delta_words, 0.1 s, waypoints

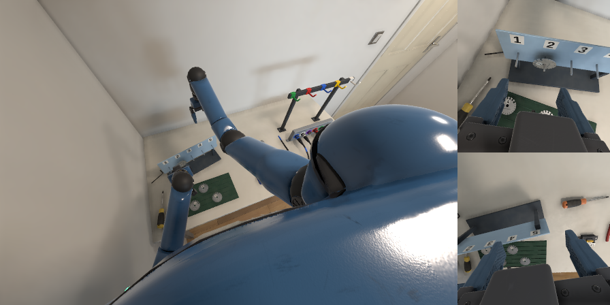R -132 584 604, 0 100 0, 87 0 49, 94. L -246 689 333, -36 75 56, 85 2 52, 76. Camera 928, 0 84 54, 100 0 0

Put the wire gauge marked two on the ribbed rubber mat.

R right 0 L right 12 down 29 near 2 tipaway 11 ccw 1 tipleft 7
